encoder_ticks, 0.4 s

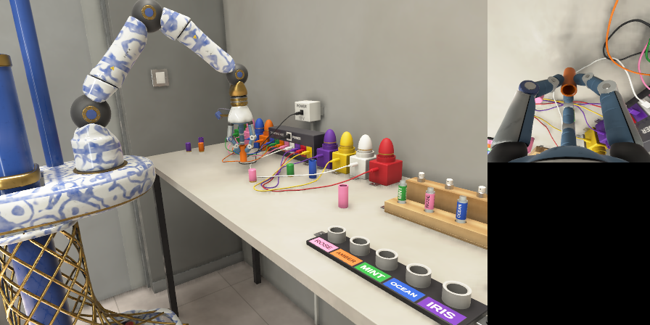R joints 7 31 -6 101 4 48 -14, 519 -95 90, 0 0 -100, 100 -2 0, 19, tips 0 -17 148, 16 8 147, -15 8 148. Torso joints 553. Base. Camera -77 -1142 360, 48 84 -26, 86 -51 -7
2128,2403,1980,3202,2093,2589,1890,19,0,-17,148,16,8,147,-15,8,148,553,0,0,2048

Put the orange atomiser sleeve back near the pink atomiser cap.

2125,2409,1979,3207,2093,2577,1895,4,0,-8,144,-3,2,138,4,0,137,553,0,0,2048
